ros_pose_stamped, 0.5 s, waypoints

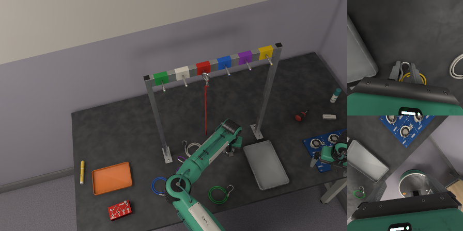R 573 74 225, 0 0 -100, 0 -100 0, 110. L 630 482 12, -1 1 -100, -13 99 1, 28. Camera -51 358 1365, 48 28 -83, 37 -92 -10
right_pose: {position: {x: 0.5732, y: 0.0738, z: 0.2246}, orientation: {x: 1.000, y: 0.000, z: -0.001, w: 0.001}}
right_gripper: {position: 0.1100}
left_pose: {position: {x: 0.6303, y: 0.4824, z: 0.0124}, orientation: {x: 0.066, y: -0.998, z: -0.004, w: 0.004}}
left_gripper: {position: 0.0278}

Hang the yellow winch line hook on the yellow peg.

right_pose: {position: {x: 0.5732, y: 0.0738, z: 0.2245}, orientation: {x: 1.000, y: 0.000, z: -0.001, w: 0.000}}
left_pose: {position: {x: 0.6296, y: 0.4815, z: 0.0425}, orientation: {x: 0.036, y: -0.999, z: -0.017, w: -0.013}}
left_gripper: {position: 0.0003}
